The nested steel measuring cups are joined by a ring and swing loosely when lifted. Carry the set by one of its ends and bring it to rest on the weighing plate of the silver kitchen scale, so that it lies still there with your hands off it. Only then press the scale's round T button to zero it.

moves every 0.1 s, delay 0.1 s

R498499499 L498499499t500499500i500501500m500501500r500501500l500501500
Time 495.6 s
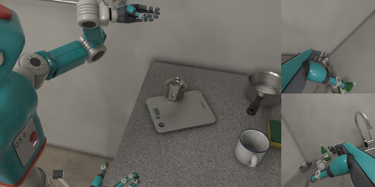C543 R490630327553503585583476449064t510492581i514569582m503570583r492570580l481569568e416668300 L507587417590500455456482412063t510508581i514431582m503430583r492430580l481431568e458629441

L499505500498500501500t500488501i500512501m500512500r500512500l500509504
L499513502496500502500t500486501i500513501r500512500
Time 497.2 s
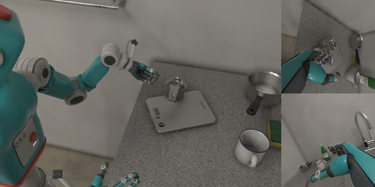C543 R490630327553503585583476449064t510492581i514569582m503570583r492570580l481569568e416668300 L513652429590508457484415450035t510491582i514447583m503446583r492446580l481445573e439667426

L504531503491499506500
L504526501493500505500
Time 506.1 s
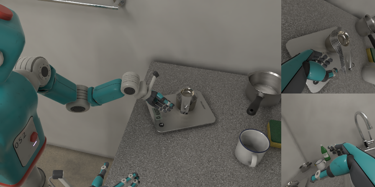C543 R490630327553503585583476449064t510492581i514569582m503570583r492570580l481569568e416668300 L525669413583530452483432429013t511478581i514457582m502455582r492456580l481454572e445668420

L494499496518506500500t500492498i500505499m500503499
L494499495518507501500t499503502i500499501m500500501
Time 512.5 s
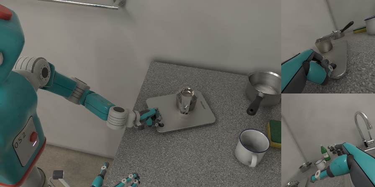C543 R490630327553503585583476449064t510492581i514569582m503570583r492570580l481569568e416668300 L517682403566575489444538427000t514471554i511468582m504471549r493474544l485474539e442665427

Li500501500
L498495500
L497484500
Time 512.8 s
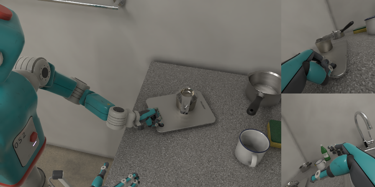C543 R490630327553503585583476449064t510492581i514569582m503570583r492570580l481569568e416668300 L517682403566575489444538427000t514471554i511468582m504471549r493474544l485474539e442665427

L492474500
L483469499
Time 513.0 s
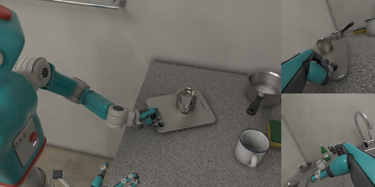C543 R490630327553503585583476449064t510492581i514569582m503570583r492570580l481569568e416668300 L517679403566575489444538426000t514471554i511469582m504471549r493474544l485474539e442665428

L475469499i500499500
L473473498
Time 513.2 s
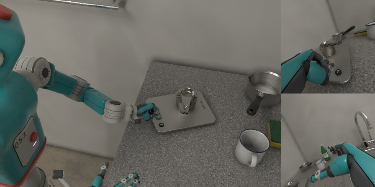C543 R490630327553503585583476449064t510492581i514569582m503570583r492570580l481569568e416668300 L514673403566575489444538426000t514471554i511469582m504471549r493474544l485474539e442664430

L475478498i500499500e497495508
L479483499
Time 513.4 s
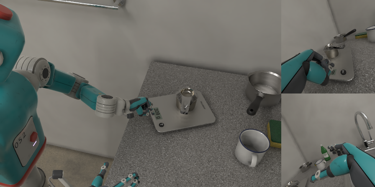C543 R489630327553503585583476449064t510492581i514569582m503570583r492570580l481569568e416668300 L507666403566575489444538427000t514471554i511468582m504471549r493474544l485474539e440662433

L485488500
L492494500
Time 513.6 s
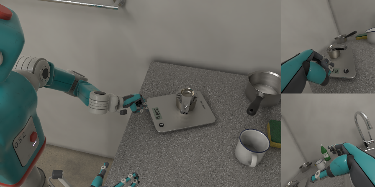C543 R490630327553503585583476449064t510492581i514569582m503570583r492570580l481569568e416668300 L504663403566575489444538427000t514471554i511468582m504471549r493474544l485474539e440662433

hold
hold
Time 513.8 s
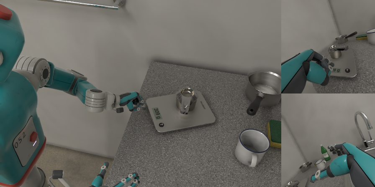C543 R490630327553503585583476449064t510492581i514569582m503570583r492570580l481569568e416668300 L502662403566575489444538426000t514471554i511468582m504471549r493474544l485474539e439662434

hold
hold
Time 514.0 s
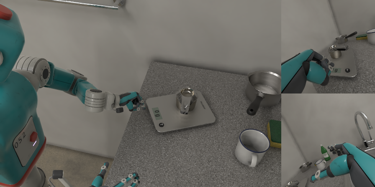C543 R490630327553503585583476449064t510492581i514569582m503570583r492570580l481569568e416668300 L502662403566575489444538426000t514471554i511468582m504471549r493474544l485474539e439662434

hold
Lt499501510i499491503m500500507r500500502
Lt498511524i500480503m499495519r500500515l501502508
Lt496529527i501472501m498477530r499484532l499495524
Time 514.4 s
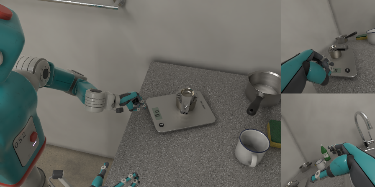C543 R490630327553503585583476449064t510492581i514569582m503570583r492570580l481569568e416668300 L502662403566575489444538426000t513472565i511459584m504471558r494475549l486475541e439662434

Lt497533517i502474498m499464525r498466532l497474531
Lt498525504i503481497m500469513r499458519l495457518
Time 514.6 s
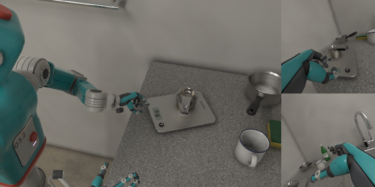C543 R490630327553503585583476449064t510492581i514569582m503570583r492570580l481569568e416668300 L502662403566575489444538426027t511489581i512444585m503459576r492467570l485474558e439662434

Lt499513499l497467505
Lm500491500r500489499l500483496
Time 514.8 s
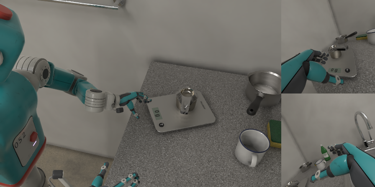C543 R490630327553503585583476449064t510492581i514569582m503570583r492570580l481569568e416668300 L502662403566575489444538426060t510504582i513432583m503437583r492438582l481443572e439662434

Lr500496499l500493497
hold
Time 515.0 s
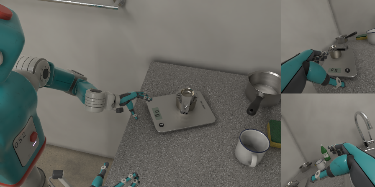C543 R490630327553503585583476449064t510492581i514569582m503570583r492570580l481569568e416668300 L502662403566575489444538426063t510507581i514430582m503432583r492432581l482435570e439662434

hold
hold
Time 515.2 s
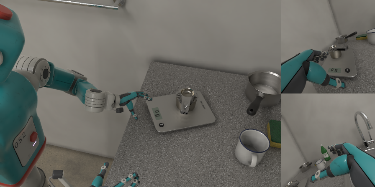C543 R490630327553503585583476449064t510492581i514569582m503570583r492570580l481569568e416668300 L502662403566575489444538426063t510507581i514430582m503431583r492430580l481432568e439662434

hold
hold
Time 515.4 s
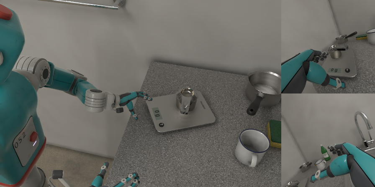C543 R490630327553503585583476449064t510492581i514569582m503570583r492570580l481569568e416668300 L502662403566575489444538426063t510508581i514430582m503431583r492430580l481431568e439662434

hold
hold
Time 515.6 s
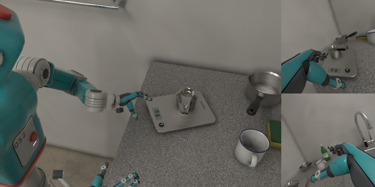C543 R490630327553503585583476449064t510492581i514569582m503570583r492570580l481569568e416668300 L502662403566575489444538426063t510508581i514430582m503431583r492430580l481431568e439662434

hold
hold
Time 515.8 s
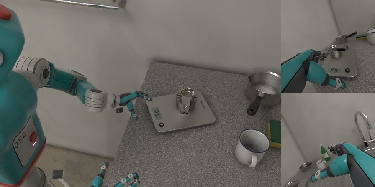C543 R490630327553503585583476449064t510492581i514569582m503570583r492570580l481569568e416668300 L502662403566575489444538426063t510508581i514430582m503431583r492430580l481431568e439662434

done
